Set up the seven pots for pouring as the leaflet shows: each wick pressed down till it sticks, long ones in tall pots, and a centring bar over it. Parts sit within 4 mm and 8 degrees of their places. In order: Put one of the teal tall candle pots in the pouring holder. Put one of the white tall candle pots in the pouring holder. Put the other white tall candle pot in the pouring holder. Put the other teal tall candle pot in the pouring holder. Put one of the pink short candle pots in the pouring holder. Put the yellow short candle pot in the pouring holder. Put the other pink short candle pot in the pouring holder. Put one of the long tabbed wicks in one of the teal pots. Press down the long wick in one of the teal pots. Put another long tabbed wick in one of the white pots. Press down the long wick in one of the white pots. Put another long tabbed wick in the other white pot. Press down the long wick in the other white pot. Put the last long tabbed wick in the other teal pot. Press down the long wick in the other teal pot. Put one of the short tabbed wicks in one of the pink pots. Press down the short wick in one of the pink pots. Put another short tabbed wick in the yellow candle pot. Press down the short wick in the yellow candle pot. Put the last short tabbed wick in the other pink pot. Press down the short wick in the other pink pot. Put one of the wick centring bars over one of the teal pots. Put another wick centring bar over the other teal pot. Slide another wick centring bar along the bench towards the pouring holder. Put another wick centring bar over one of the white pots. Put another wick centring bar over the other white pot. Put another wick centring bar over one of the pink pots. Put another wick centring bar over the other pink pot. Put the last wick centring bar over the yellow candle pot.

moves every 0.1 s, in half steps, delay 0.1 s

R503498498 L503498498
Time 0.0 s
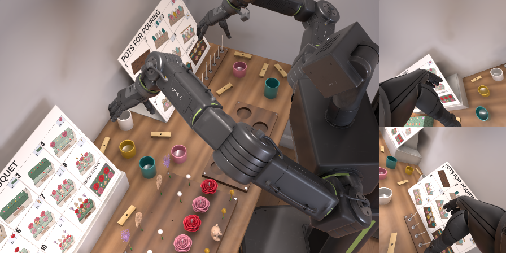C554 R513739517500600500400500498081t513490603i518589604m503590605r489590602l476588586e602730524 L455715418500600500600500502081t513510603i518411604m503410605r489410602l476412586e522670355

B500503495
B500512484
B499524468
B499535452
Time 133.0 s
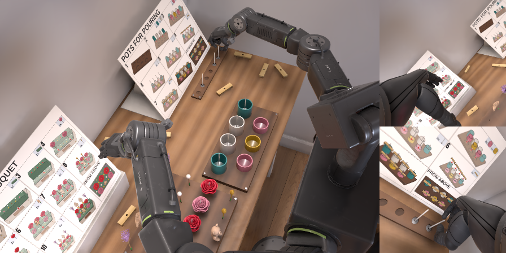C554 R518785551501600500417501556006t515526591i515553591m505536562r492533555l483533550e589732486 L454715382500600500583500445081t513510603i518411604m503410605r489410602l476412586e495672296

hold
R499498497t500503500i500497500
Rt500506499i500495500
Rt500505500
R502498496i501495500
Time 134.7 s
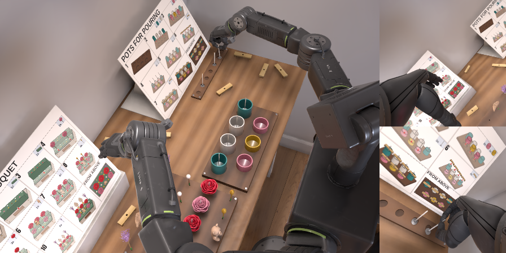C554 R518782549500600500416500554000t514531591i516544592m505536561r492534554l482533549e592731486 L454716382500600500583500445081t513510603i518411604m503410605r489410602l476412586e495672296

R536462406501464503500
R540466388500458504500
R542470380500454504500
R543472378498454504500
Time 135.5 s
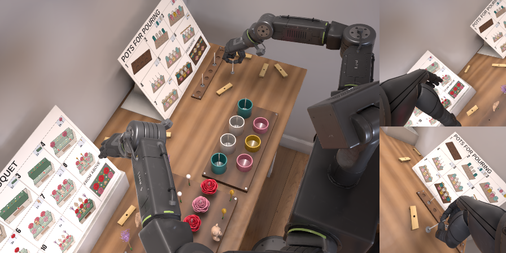C554 R531772514496600501401496509000t514531591i516544591m505536561r492534554l482533549e623719481 L454715382500600500583500445081t513510603i518411604m503410605r489410602l476412586e495672296

R545472379496454503500e555472474
R543472378496454503500i500499500e552476472
R543472378498452504500e550482471
R543472378498452504500
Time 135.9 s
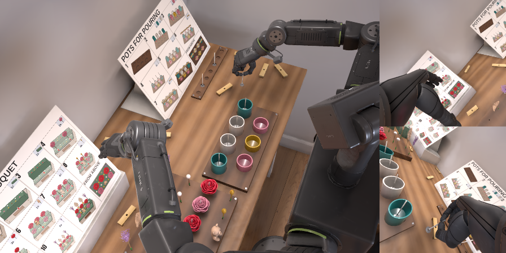C554 R538768494494600500402494483000t514531591i516544592m505536561r492534554l482533549e633714476 L454715382500600500583500445081t513510603i518411604m503410605r489410602l476412586e495672296

R544472381496452503500
R544474381496454503500
R543486383496454503500
R539500386496456503500
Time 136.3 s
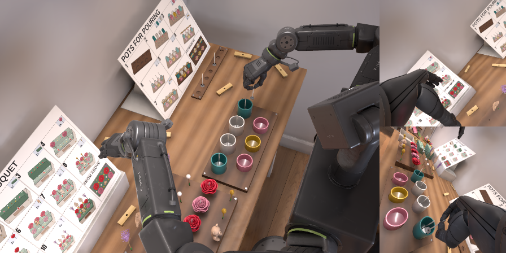C554 R545764475493600497410492458000t514531591i516544592m505536561r492534554l482533549e640711472 L454715382500600500583500445081t513510603i518411604m503410605r489410602l476412586e494672296

R534530405495462502500
R524554429496472500500
R516564459497484501500
R508554479
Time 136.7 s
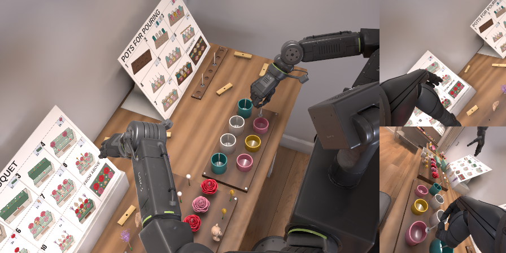C554 R550771462493600494419491443000t514531591i516544592m505536561r492534554l482533549e642711470 L454715382500600500583500445081t513510603i518411604m503410605r489410602l476412586e494672296

R504532491
R502514496500498500500
hold
hold
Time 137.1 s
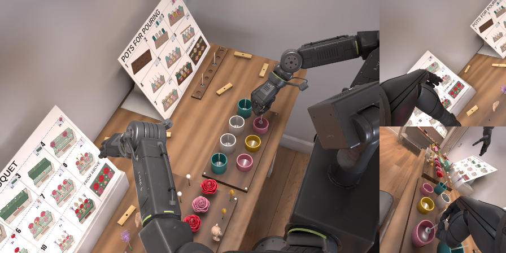C554 R550775461492600494420490441000t514531591i516544592m505536561r492534554l482533549e641711471 L454715382500600500583500445081t513510603i518411604m503410605r489410602l476412586e495672296

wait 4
R501500498
hold
hold
R501508498
R502518496
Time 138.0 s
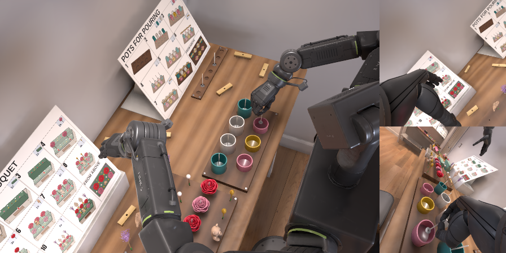C554 R550775461492600494420490441000t514531591i516544592m505536561r492534554l482533549e641711471 L454715382500600500583500445081t513510603i518411604m503410605r489410602l476412586e495672296

R503534495501500498500
R503542495
R502540496
R501530498
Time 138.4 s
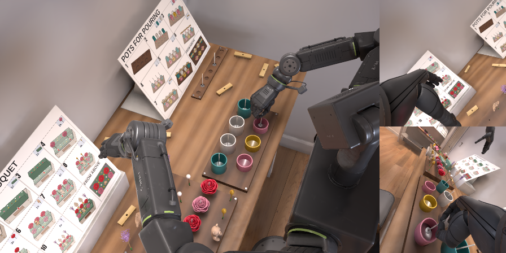C554 R550781461493600494419491441000t514531591i516544592m505536561r492534554l482533549e639712473 L454715382500600500583500445081t513510603i518411604m503410605r489410602l476412586e494672296

R502516496
hold
hold
hold
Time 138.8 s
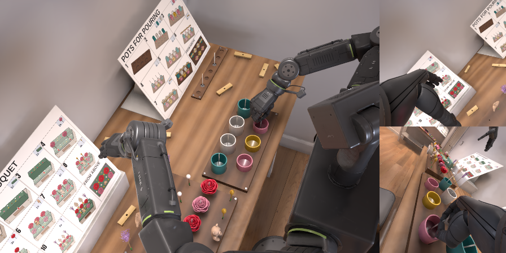C554 R550784460493600494419491441000t514531591i516544592m505536561r492534554l482533549e638713473 L454715382500600500583500445081t513510603i518411604m503410605r489410602l476412586e495672296

R501500498
hold
Rt500499500i500501500
Rt500498500i500502500
R501492498t500497500i500503500
R503482499499500502500t500497500i499503500
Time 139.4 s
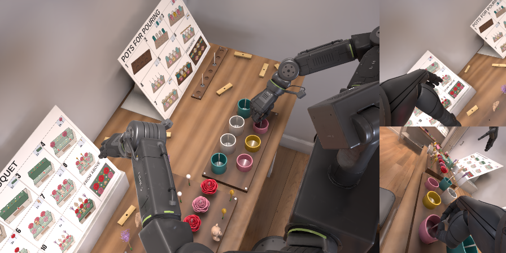C554 R550784460493600494419491441000t514530591i516546592m505536561r492534554l482533549e638713473 L454716382500600500583500445081t513510603i518411604m503410605r489410602l476412586e494672296

R506468501497500505500t500495500i499507500m500500501
R513462504496500507500t500498500r500500501l500500501
R516468508496500507500
R518480509
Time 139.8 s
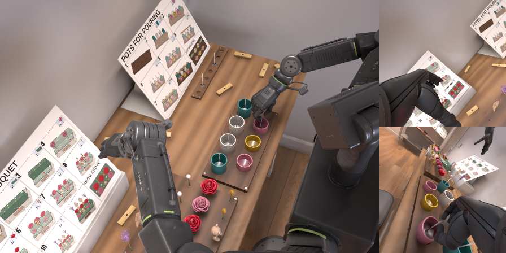C554 R552779461490599493420488442005t514527591i515552592m505536562r492534555l482533550e641711470 L454715382500600500583500445081t513510603i518411604m503410605r489410602l476412586e494672296

R513492506498500504500
hold
hold
hold
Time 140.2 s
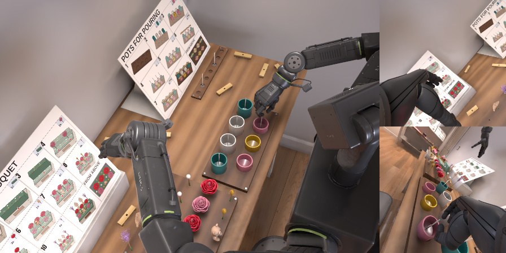C554 R553778462489599492420486442005t514527591i515553592m505536562r492534555l482533550e643711469 L454716382500600500583500445081t513510603i518411604m503410605r489410602l476412586e494672296

hold
R504506497
R504512497501500498500
R502516496
R499514497
R497512496
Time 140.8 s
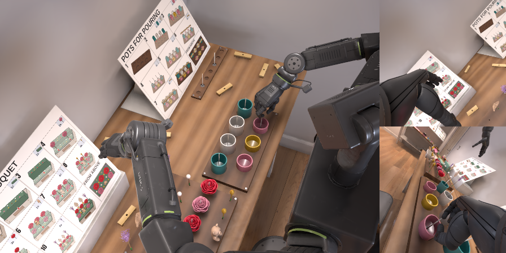C554 R554780462489599492420487442005t514527591i515553592m505536562r492534555l482533550e642711470 L454715382500600500583500445081t513510603i518411604m503410605r489410602l476412586e495672296

R497512496
R497516496
R496520498
R496524498
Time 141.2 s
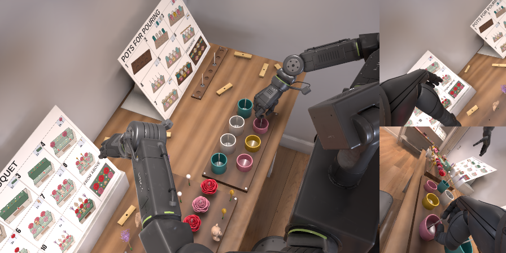C554 R553781462489599492420486442004t514527591i516550588m505536562r492534555l482533550e641712471 L454715382500600500583500445081t513510603i518411604m503410605r489410602l476412586e494672296

R496526498i498503505
Ri498505507
Ri498505508
R504520502i497507509
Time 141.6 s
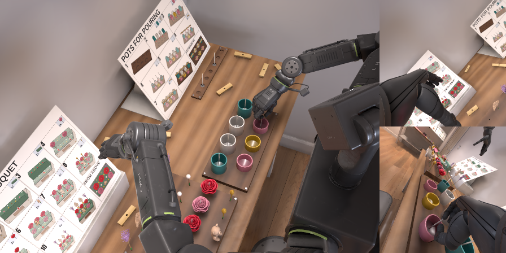C554 R552782461489599492420486442002t514527591i516548585m505536562r492534555l482533550e640712471 L454715382500600500583500445081t513510603i518411604m503410605r489410602l476412586e494672296

Ri497508510
Ri497510511
Ri496511512
R504514502
R507504504
R509488504i496512511
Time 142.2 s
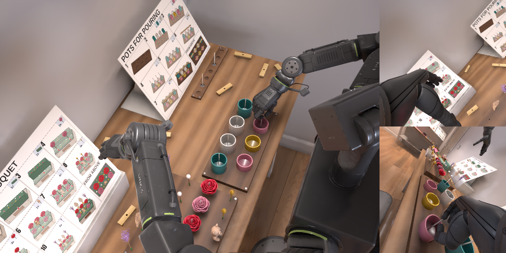C554 R552782461489599492420486442003t514527591i516549587m505536562r492534555l482533550e641712471 L454715382500600500583500445081t513510603i518411604m503410605r489410602l476412586e494672296

R509470504i497512510
R505466503i497511507
R503472499
Ri500497498
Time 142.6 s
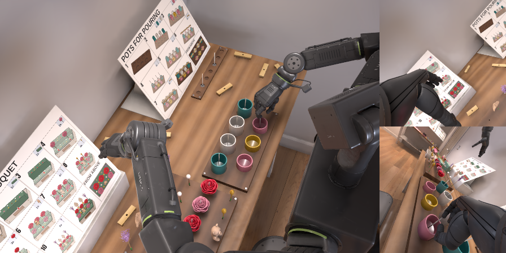C554 R553778463489599492420487442009t514527591i513561598m505536562r492534555l482533550e643711469 L454716383500600500583500445081t513510603i518411604m503410605r489410602l476412586e494672296

Ri502492495
Ri502492495
Ri501495496
R501498498t500499500
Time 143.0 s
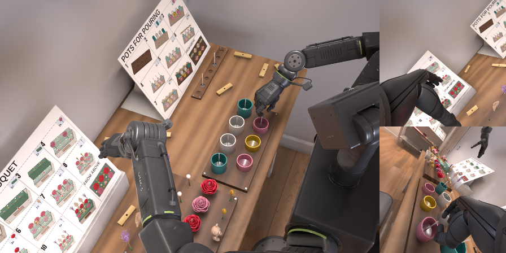C554 R553776462489599492420487442006t514527591i515554593m505536562r492534555l482533550e643710469 L454715382500600500583500445081t513510603i518411604m503410605r489410602l476412586e495672296

R499486502
R496476509500504500500
R481474538503512499500
R466482568504522497500
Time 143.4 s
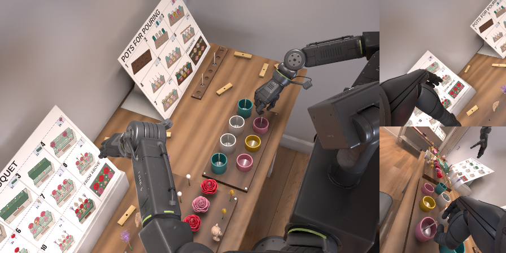C554 R553774463489599492419487443006t514526591i515553592m505536562r492534555l482533550e643710469 L454715382500600500583500445081t513510603i518411604m503410605r489410602l476412586e495672296

R453492595504530497500
R445498609503536495500
R442502616503538495500
R441504618503540495500
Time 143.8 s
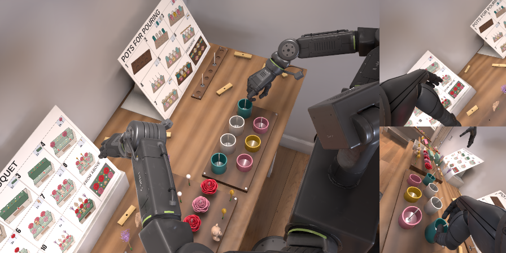C554 R545773479491599495410490457006t514526591i515553592m505536562r492534555l482533550e636713474 L454715382500600500583500445081t513510603i518411604m503410605r489410602l476412586e495672296

R441506618504540496500
R439504617504540496500
R439504617504538496500
R438504619504538496500
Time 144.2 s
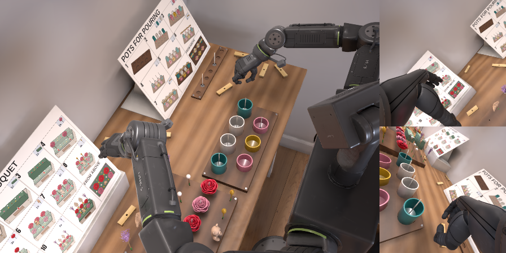C554 R535774499493600497403493478006t514526591i515553592m505536562r492534555l482533550e625718480 L454715382500600500583500445081t513510603i518411604m503410605r489410602l476412586e495672296

R440506620503540495500
R440504620503540495500
R441504618503540495500
R441504618503538495500e390526519
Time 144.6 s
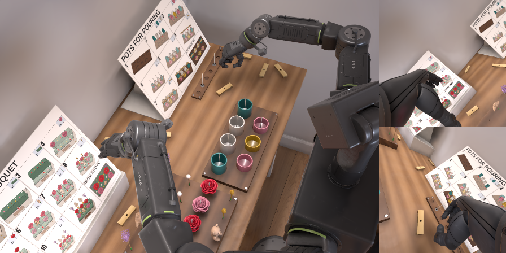C554 R525775519496600499400496499006t514526591i515553592m505536562r492534555l482533550e611724485 L454715382500600500583500445081t513510603i518411604m503410605r489410602l476412586e495672296

R442510612503538495500e382522512
R447514601503534495500
R461522572504524496500
R479528541504514497500
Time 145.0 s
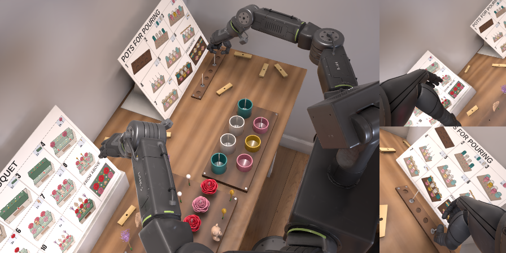C554 R516777538499600499402500519006t514526591i515553592m505536562r492534555l482533550e592728486 L454715382500600500583500445081t513510603i518411604m503410605r489410602l476412586e495672296

R494520517
R500510504
hold
hold
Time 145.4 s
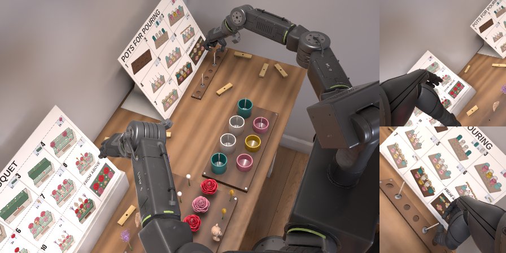C554 R514780542500600500403500523006t514526591i515553592m505536562r492534555l482533550e589729486 L454715382500600500583500445081t513510603i518411604m503410605r489410602l476412586e495672296

hold
R500508496500502500500
R500516496
R502524496
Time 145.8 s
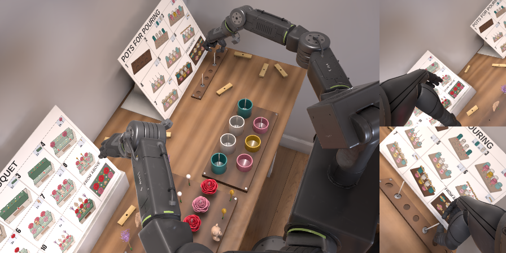C554 R514782542500600500403500524006t514526591i515553592m505536562r492534555l482533550e589730486 L454715382500600500583500445081t513510603i518411604m503410605r489410602l476412586e495672296

R502526496
R502520496
hold
hold
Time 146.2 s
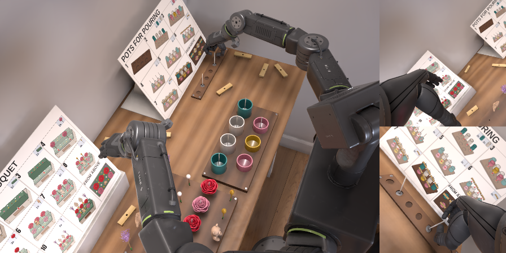C554 R514785542500600500403500524006t514526591i515553592m505536562r492534555l482533550e588731486 L454715382500600500583500445081t513510603i518411604m503410605r489410602l476412586e495672296

hold
R501496498
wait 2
R501498498t500504500i500495500
R502500496
Ri501495500m500501501
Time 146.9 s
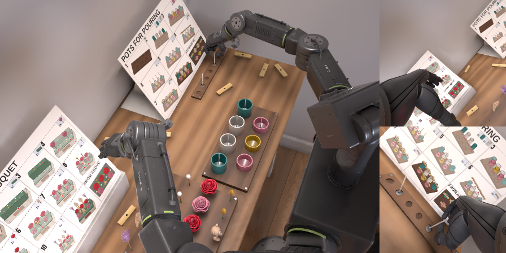C554 R514786542500600500403500524002t514528591i515550592m505536562r492534555l482533550e588731486 L454715382500600500583500445081t513510603i518411604m503410605r489410602l476412586e495672296

Rt500503500i501494500
Ri501495500
Rt500503500i500495499
Rt500503500
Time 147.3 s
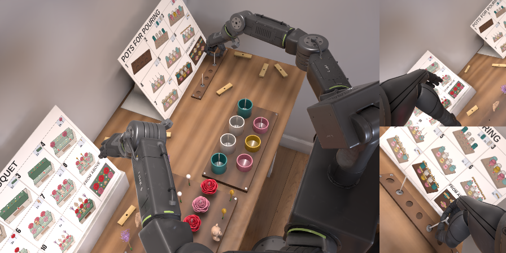C554 R514786542500600500403500524000t514531591i516545592m505537563r492534555l482533550e588731486 L454715382500600500583500445081t513510603i518411604m503410605r489410602l476412586e495672296

Rt500499499i500499499
Rt500500499m500500499
Rr500500499l500500499
Ri500499500
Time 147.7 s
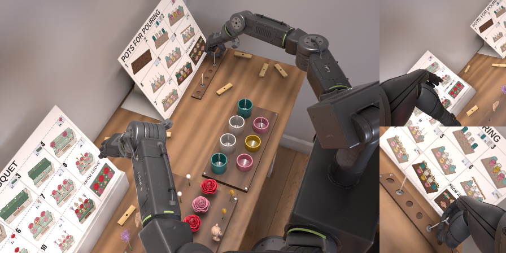C554 R514786542500600500403500524000t514531590i516544592m505537562r492534555l482533550e588731486 L454715382500600500583500445081t513510603i518411604m503410605r489410602l476412586e495672296

R499494497m500500499
R499482497
R502468492
R508450466502492501500
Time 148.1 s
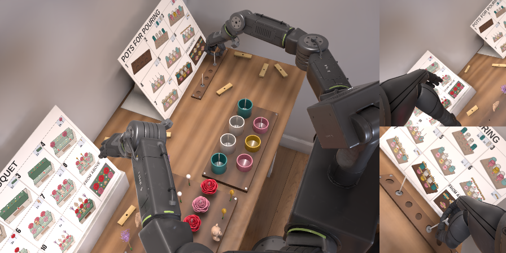C554 R514783541500600500403500524000t514531590i516544592m505537561r492534554l482533549e589731486 L454716382500600500583500445081t513510603i518411604m503410605r489410602l476412586e495672296

R514440436501482503500
R518444402501472503500
R522454379498464504500
R526466368498460504500
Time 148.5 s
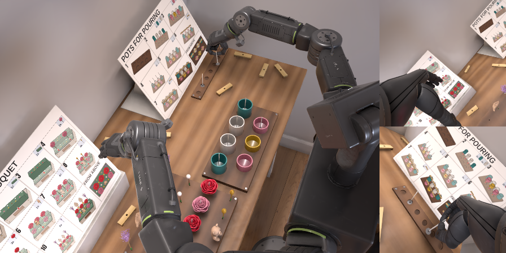C554 R516775529499600501401499512000t514531590i516544592m505537561r492534554l482533549e601727486 L454715382500600500583500445081t513510603i518411604m503410605r489410602l476412586e495672296

R529470362498460504500
R531472361498458504500i500499499
R534472361496458503500
R536474361496458503500
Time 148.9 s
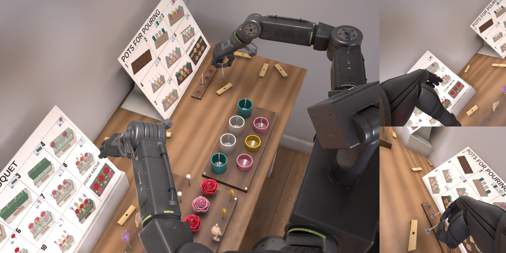C554 R521770506496600501401497488000t514531590i516544592m505537561r492534554l482533549e614723484 L454715382500600500583500445081t513510603i518411604m503410605r489410602l476412586e495672296

R538476362496460503500
R539476363496458503500
R541478364496458503500
R543478365496458503500
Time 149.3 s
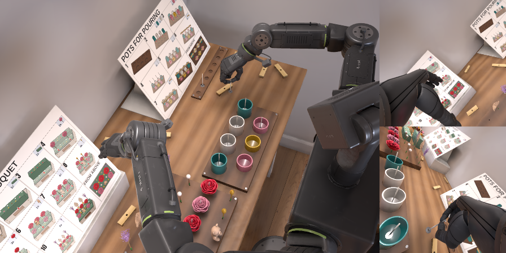C554 R527767484495600499406495466000t514531590i516544591m505537561r492534554l482533549e623719481 L454715382500600500583500445081t513510603i518411604m503410605r489410602l476412586e495672296

R545478366496460503500
R548478365496460503500
R548480365495458502500e526492488
R548490369495458502500e522500491
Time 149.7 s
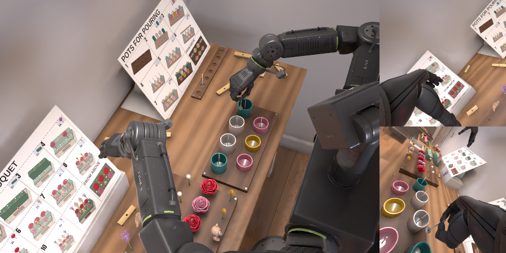C554 R534763462494600497416493446000t514531590i516544591m505537561r492534554l482533549e629716479 L454715382500600500583500445081t513510603i518411604m503410605r489410602l476412586e495672296

R544504377495462502500
R538534398496468503500
R527560424497476501500
R516566454
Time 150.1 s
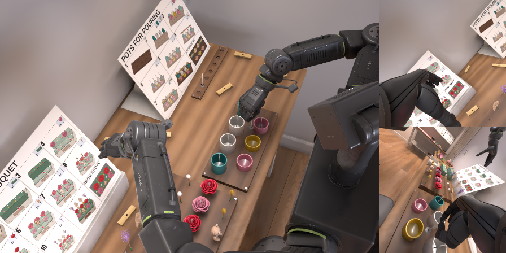C554 R541767445493600494429491431000t514531590i516544591m505537561r492534554l482533549e631716478 L454715382500600500583500445081t513510603i518411604m503410605r489410602l476412586e495672296

R508556475i500499500
R505534489
hold
hold
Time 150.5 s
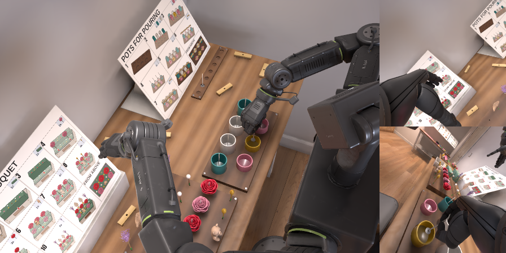C554 R542775442494600493430491429000t514531590i516544592m505537561r492534554l482533549e629717479 L454716382500600500583500445081t513510603i518411604m503410605r489410602l476412586e495672296

R501500498
hold
hold
R501508498499500502500
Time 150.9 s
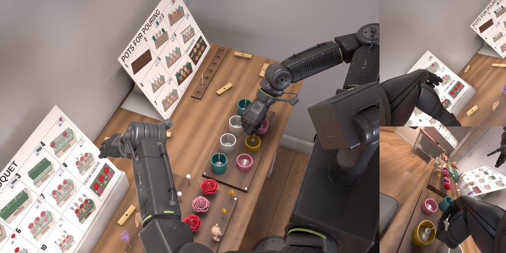C554 R542775442494600493430491429000t514531590i516544592m505537561r492534554l482533549e629717479 L454715382500600500583500445081t513510603i518411604m503410605r489410602l476412586e495672296

R501518498497500501500
R501534498
R501544498497500501500
R501542498
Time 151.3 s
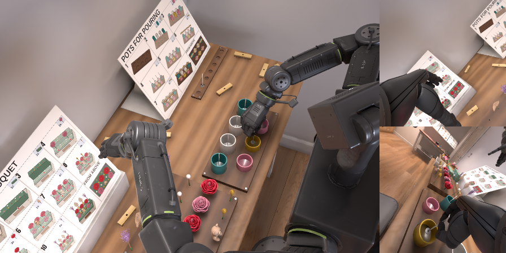C554 R542781442493599492430489429000t514531590i516544592m505537561r492534554l482533549e628718479 L454715382500600500583500445081t513510603i518411604m503410605r489410602l476412586e495672296

R501530498
R501516498
R501506498
R501502498500500500500
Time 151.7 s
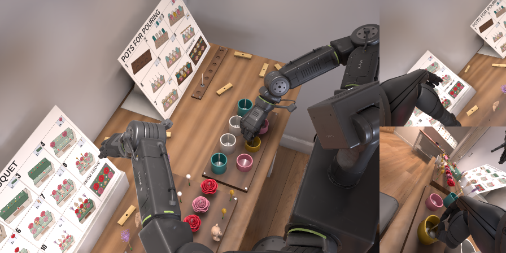C554 R542784442493599491431489429000t514531590i516544592m505537561r492534554l482533549e627719480 L454716382500600500583500445081t513510603i518411604m503410605r489410602l476412586e495672296

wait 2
R501498498
hold
R501500498i500499500
Rt500499500i500501500
Rt500498500i500502500
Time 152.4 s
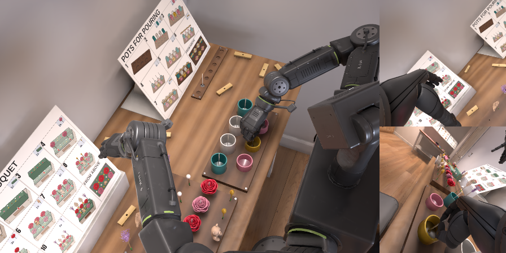C554 R542784442493599491431489429000t514531590i516544592m505537561r492534554l482533549e627719480 L454715382500600500583500445081t513510603i518411604m503410605r489410602l476412586e495672296

R501494498t500497500i500503500
R501486498499500502500t500496500i499504500
R504474500t500496500i499507500m500500501r500500501
R511464505498500504500t500498500l500500501
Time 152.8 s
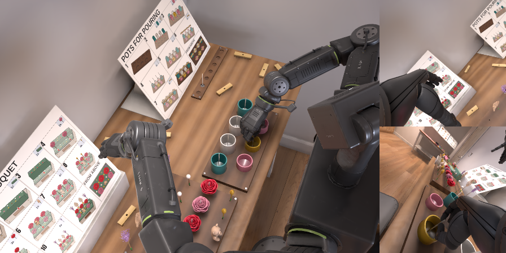C554 R542783442493599491431488429002t514527590i516547592m505537561r492534554l482533549e628718479 L454716382500600500583500445081t513510603i518411604m503410605r489410602l476412586e495672296

R516464508498500504500
R519474512498500504500
R516486508498500504500
hold
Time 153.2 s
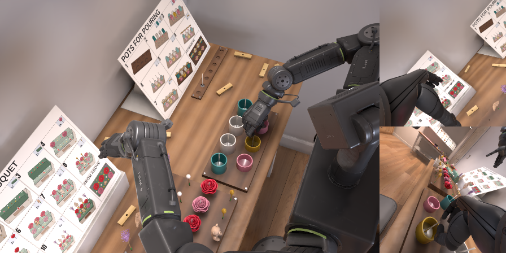C554 R544778443491599490431486429006t514526590i515552592m505537562r492534555l482533550e632715477 L454715382500600500583500445081t513510603i518411604m503410605r489410602l476412586e495672296

R504498502
hold
hold
hold
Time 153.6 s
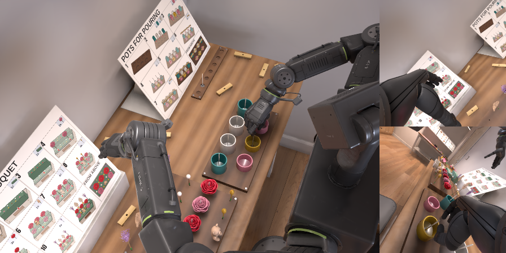C554 R544778444490599490431486429006t514526590i515552592m505537562r492534555l482533550e633715477 L454716382500600500583500445081t513510603i518411604m503410605r489410602l476412586e494672296

R501506498
R503512499503500499500
R503514499
R501512498
R500512496
